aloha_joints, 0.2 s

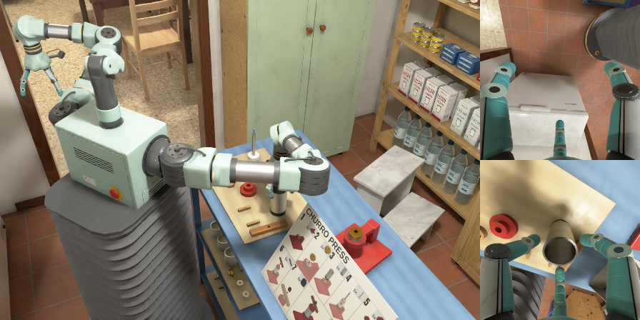R joints 93 71 -106 119 -123 93 -30, 392 -367 124, 0 0 -100, -63 -77 0, 72, tips 0 -43 146, 38 22 146, -38 22 147. L joints 105 15 69 111 26 125 96, 223 562 348, 0 0 -100, 0 -100 0, 142, tips 0 82 147, 71 -41 147, -71 -41 147. Torso joints 448. Base. Camera -704 -867 1246, 66 40 -64, 51 -86 -1
[1.841, 0.256, 1.200, 1.931, 0.452, 2.180, 1.681, 1.00, 0.000, 0.082, 0.147, 0.071, -0.041, 0.147, -0.071, -0.041, 0.147, 1.619, 1.237, -1.844, 2.080, -2.155, 1.629, -0.521, 0.50, 0.000, -0.043, 0.146, 0.038, 0.022, 0.146, -0.038, 0.022, 0.147, 0.448, 0.000, 0.000, 0.000]

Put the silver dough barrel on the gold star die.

[1.841, 0.256, 1.200, 1.931, 0.452, 2.180, 1.681, 1.00, 0.000, 0.082, 0.147, 0.071, -0.041, 0.147, -0.071, -0.041, 0.147, 1.574, 1.222, -1.888, 2.062, -2.172, 1.535, -0.473, 0.41, 0.000, -0.040, 0.146, 0.035, 0.020, 0.146, -0.034, 0.020, 0.147, 0.448, 0.000, 0.000, 0.001]
